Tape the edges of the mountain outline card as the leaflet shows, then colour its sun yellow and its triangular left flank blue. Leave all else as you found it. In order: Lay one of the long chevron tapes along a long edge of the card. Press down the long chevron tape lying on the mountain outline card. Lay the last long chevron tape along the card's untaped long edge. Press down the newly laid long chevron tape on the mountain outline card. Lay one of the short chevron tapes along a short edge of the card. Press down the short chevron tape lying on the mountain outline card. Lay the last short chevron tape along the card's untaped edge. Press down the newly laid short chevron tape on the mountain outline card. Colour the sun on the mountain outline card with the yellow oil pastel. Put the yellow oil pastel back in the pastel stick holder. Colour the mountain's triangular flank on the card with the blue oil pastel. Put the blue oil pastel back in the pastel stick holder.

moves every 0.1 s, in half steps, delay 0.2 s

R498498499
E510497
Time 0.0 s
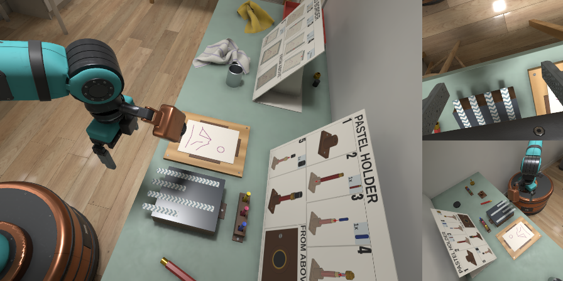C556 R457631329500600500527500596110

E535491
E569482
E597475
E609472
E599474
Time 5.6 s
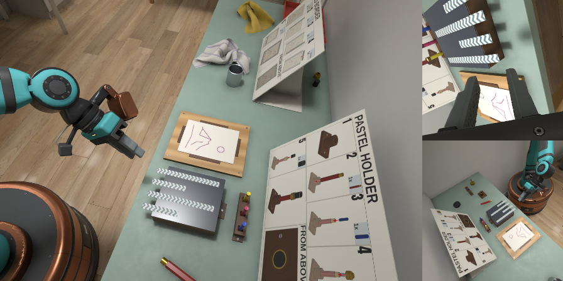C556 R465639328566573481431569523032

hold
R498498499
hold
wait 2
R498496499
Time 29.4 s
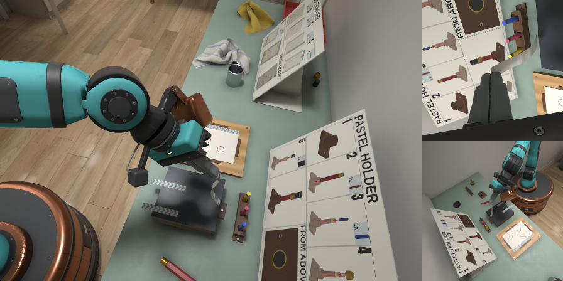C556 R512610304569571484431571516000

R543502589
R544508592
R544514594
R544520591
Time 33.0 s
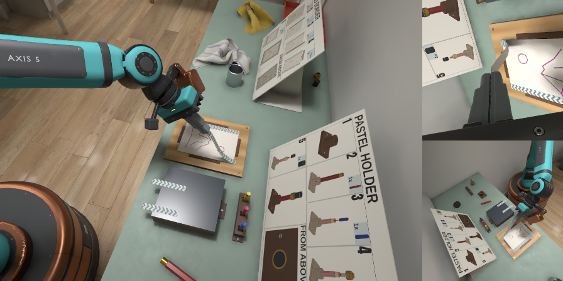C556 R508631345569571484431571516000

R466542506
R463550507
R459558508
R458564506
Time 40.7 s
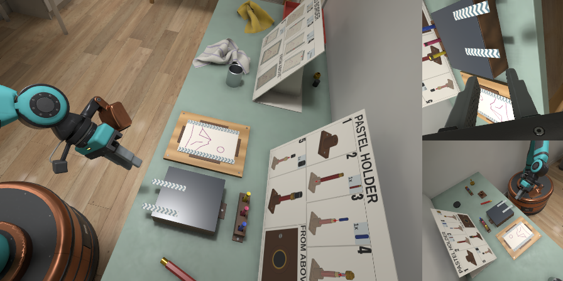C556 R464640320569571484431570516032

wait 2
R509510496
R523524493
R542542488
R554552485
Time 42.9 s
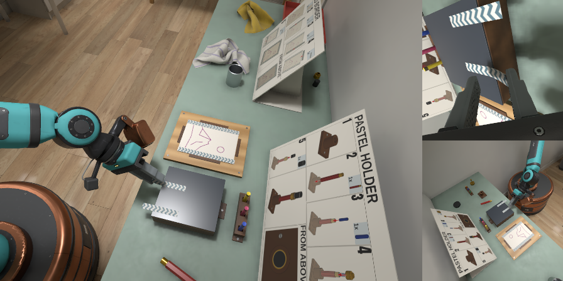C556 R478650316569571484431571516032

hold
R498498499
R498498498500500500500
hold
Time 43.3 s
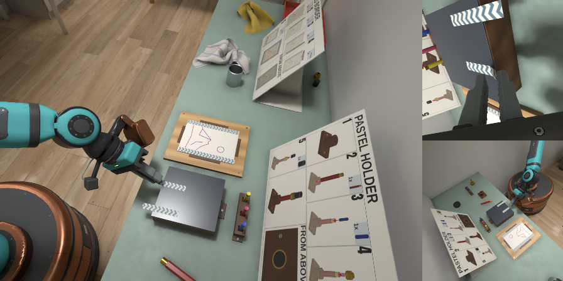C556 R478650316569571484431571516002

hold
hold
R503484497
R507472496
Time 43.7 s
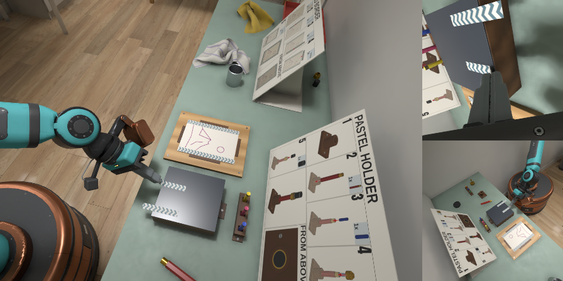C556 R478650316569571484431571516000

R513458495
R519450494
R525446492
R531446491
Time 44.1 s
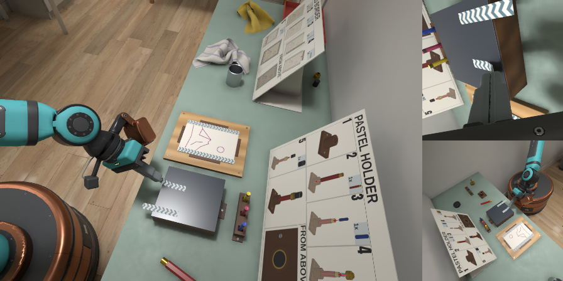C556 R479646316569571484431571516000

R537448490
R539450489
R539452491
R536456494500502500500
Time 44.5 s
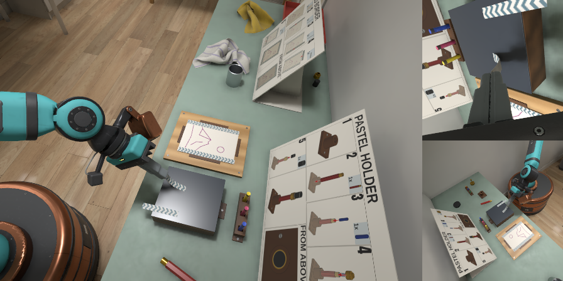C556 R484638314569571484431571516000

R533458503500510498500
R532462515500520498500
R539472526500532498500
R545480529500542500500
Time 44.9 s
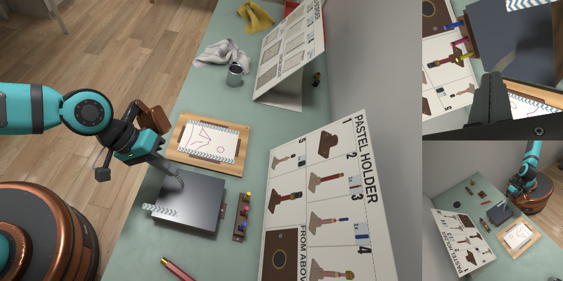C556 R490632314569571482431571517000

R549488531500548500500
R552492530500550500500
R553494529499550498500
R552496529499552498500
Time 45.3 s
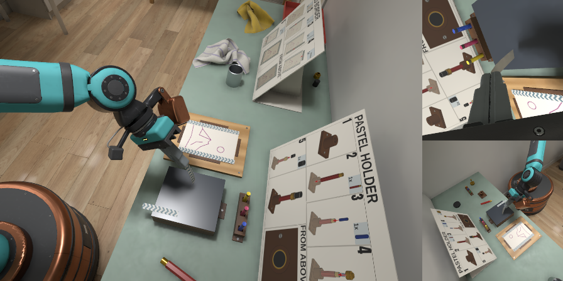C556 R497629318563571469436571531000

R553498528499552498500
R553498529500552500500
R553498529500552500500
R553498529500552500500
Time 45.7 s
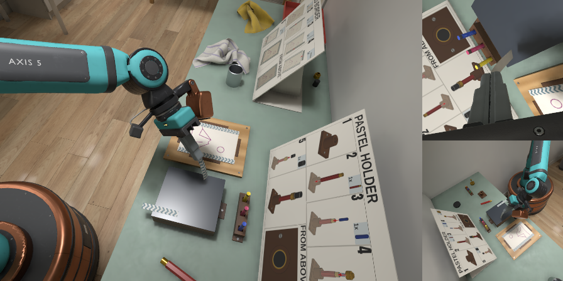C556 R505629323553571453447571547000

R554500530499552499500
R553502529498552499500
R552506531498552499500
R548510533500552500500
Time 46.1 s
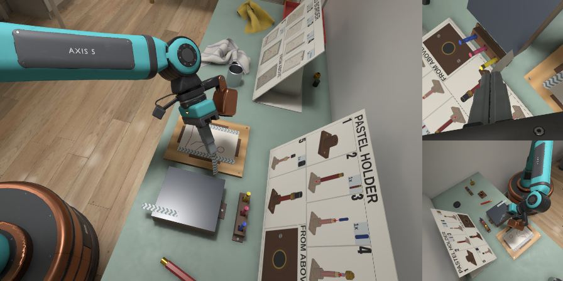C556 R514629327538571440462571560000

R546516534500552500500
R541520537500552500500
R538526536498552499500
R534530536498550499500
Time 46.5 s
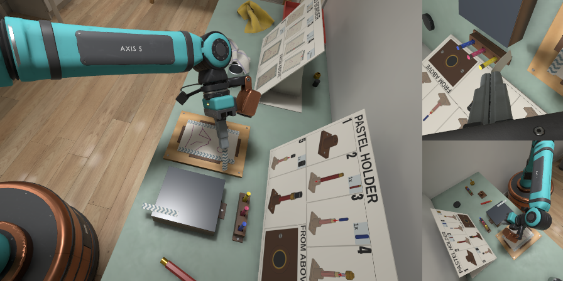C556 R521631332520571433480571568000

R532534537498550500500
R530534536500552500500
R528534536500550500500
R526534534500548500500
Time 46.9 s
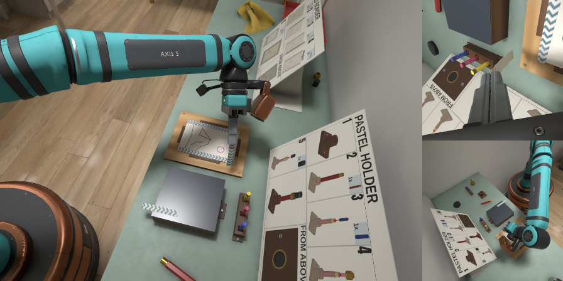C556 R527636338502571429499571570000

R521532532500534500500
R515530532
R509524535
R507520539
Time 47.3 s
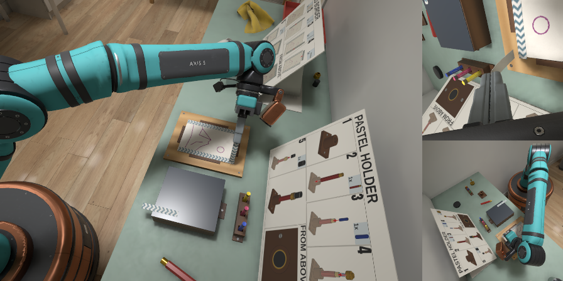C556 R531642344486571431515571569000

R508522543
R508524543
R508524541
R506524535
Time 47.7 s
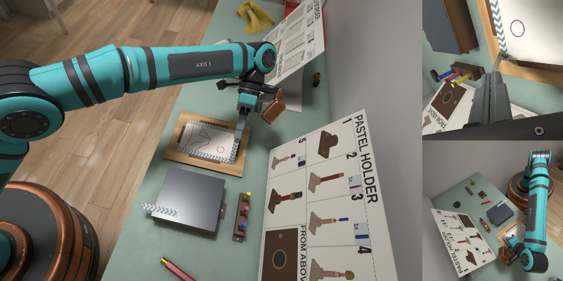C556 R533646350484571431516571569000

R504520528
R503514520
R501508512
hold
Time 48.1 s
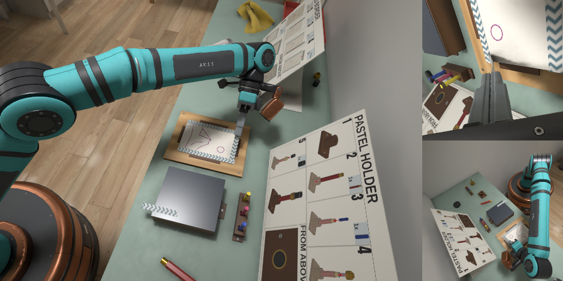C556 R534650355484571431516571569000

hold
hold
R499502504
R500508510
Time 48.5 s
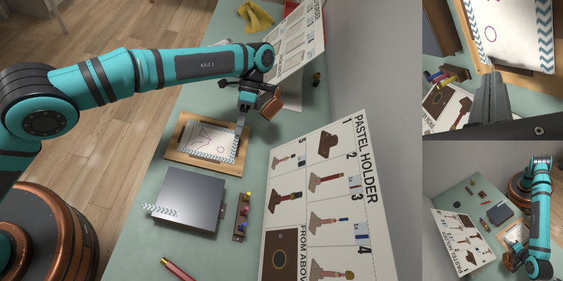C556 R534651356484571431516571569000

R501514514
R501520512
R500522510
R500524508
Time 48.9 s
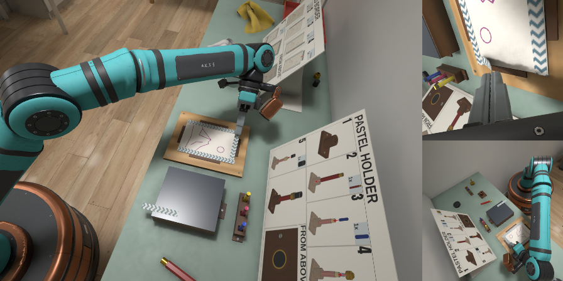C556 R535652358484571431516571569000

R501522506
R501522506
R501520504
R499516504
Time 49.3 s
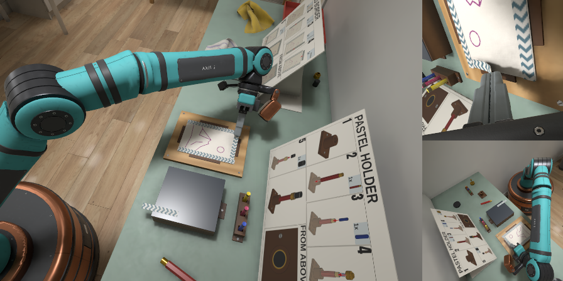C556 R535656359484571431516571569000

R499512502
R498506500500500500512
hold
R497500497
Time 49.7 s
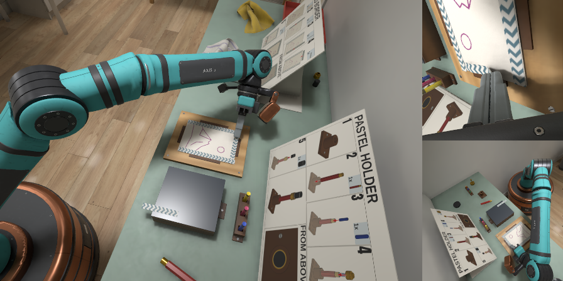C556 R535659360484571431516571569001

R498500500
R499500504
R501500512
R503498520
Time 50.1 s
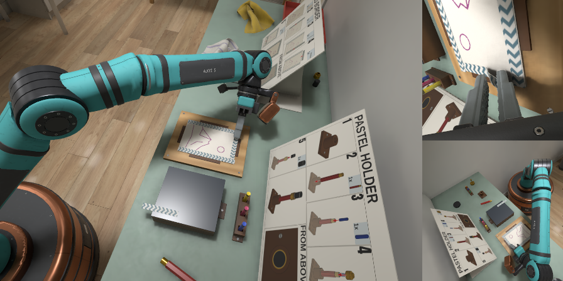C556 R535660360484570431516571569012

R504500526
R504500528
R503500520
hold
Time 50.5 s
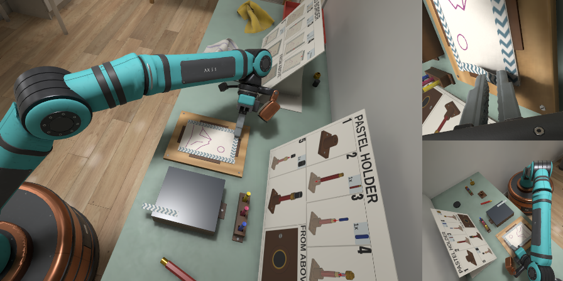C556 R536660362484570431516571568011

R500500508
hold
hold
hold
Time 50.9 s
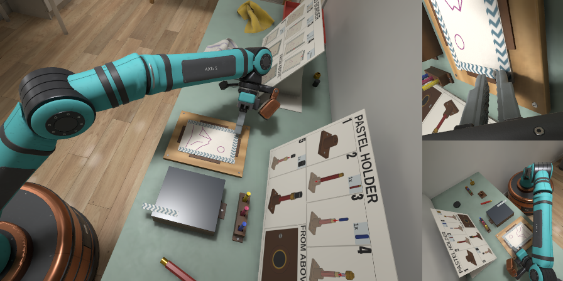C556 R536660364484570430516572568011

R497482495504500499500
R494468483506500499489
R486462448508500498500
R477466411510500498500
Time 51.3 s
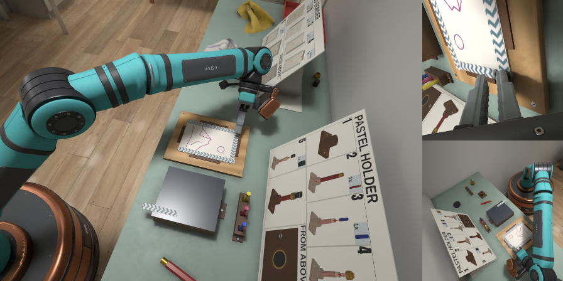C556 R536659364484570431516571568012

R471480384512500497500
R470494378512500497500
R473514401510500498500
R480530433508500498500
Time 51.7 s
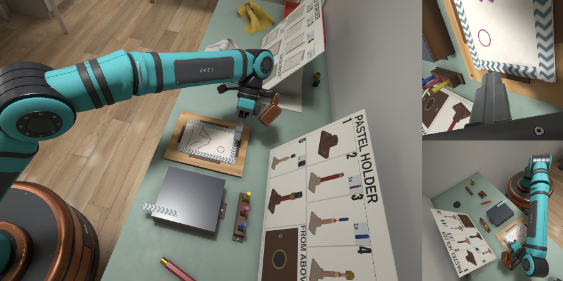C556 R534655352485574434517568572000

R490536465
R494532485
hold
hold
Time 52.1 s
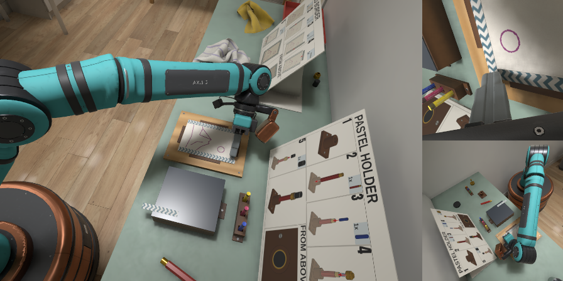C556 R531659342485576437517565574000

R498500502
R500498508
R502498518
R504498528
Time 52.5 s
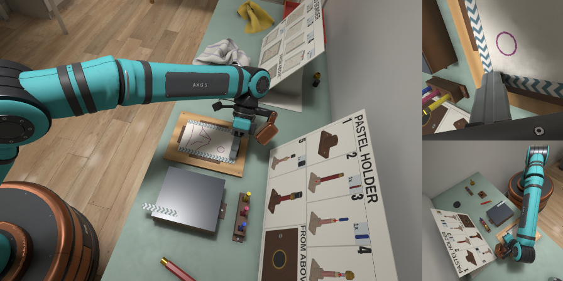C556 R531661341485576437517565574000

R507498539
R508498545
R510498551
R510498553
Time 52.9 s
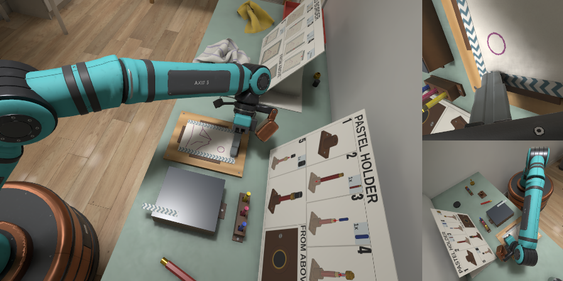C556 R532661345485576437517565574000

R510498553
R512498551
R510498553
R510494551502498500532
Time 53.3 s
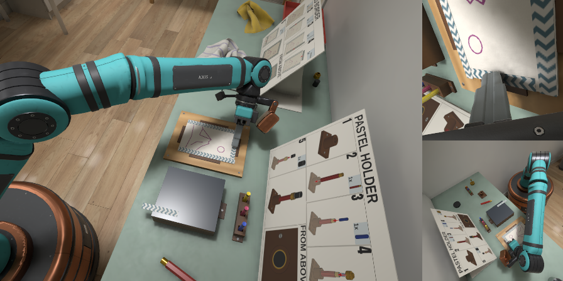C556 R534661353485576437517565574000

R506474544500490498500
R497448531500480498500
R475434518500466498500
R451418498500456498500
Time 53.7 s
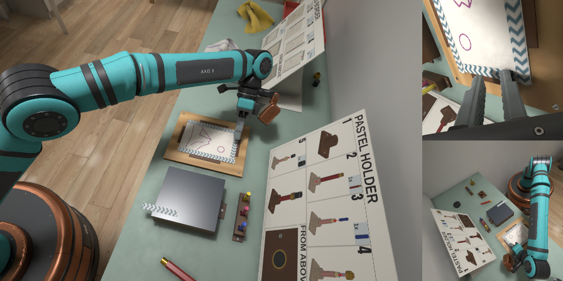C556 R535658360487576436516565574029

R421414471500450498500
R404430457498448498500
R392448447498446498500
R388458444498446498500
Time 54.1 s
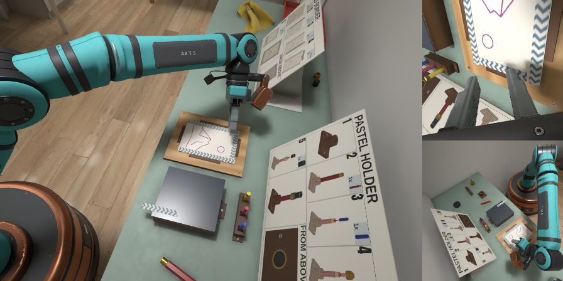C556 R528648360502576435500565576032

R384460441498446498500
R383462440498448498500
R383464439499448498500
R385466439498446499500
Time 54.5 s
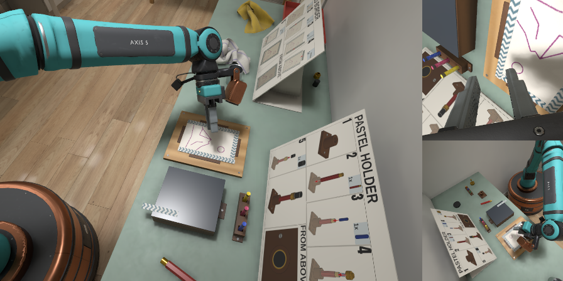C556 R512642352521574437479567572032

R387470433498446499500
R391476427498446499500
R396486416498448499500
R402494409498448499500
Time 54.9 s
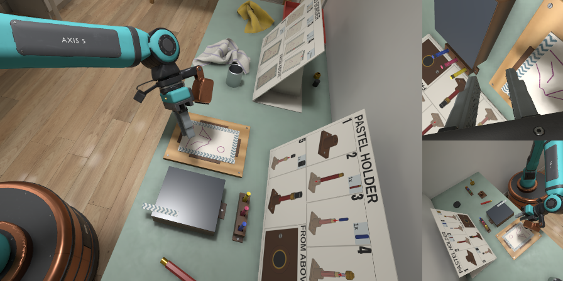C556 R495637343538573444461568562032

R409502402497448498500
R413506399497448497500
R415510396497446497500
R416512395499446498500
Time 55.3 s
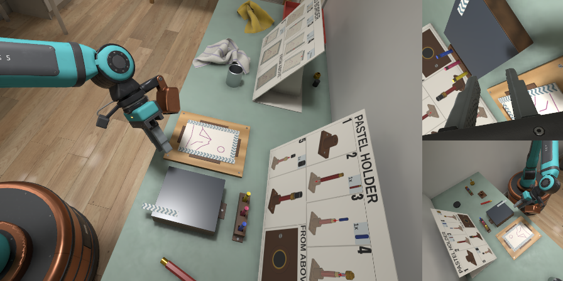C556 R481636329553572455446569548032

R417512397499448498500
R419510401497450499500
R429508413497456499500
R441506429497464499500
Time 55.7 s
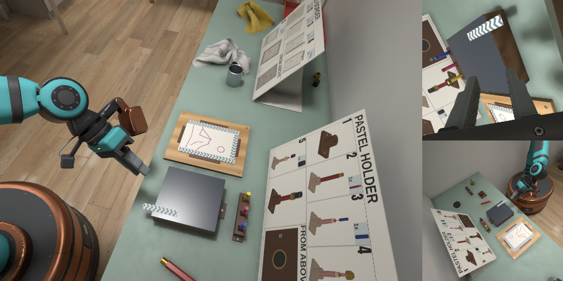C556 R468638313564571471436570530032

R460504453499476498500
hold
hold
hold
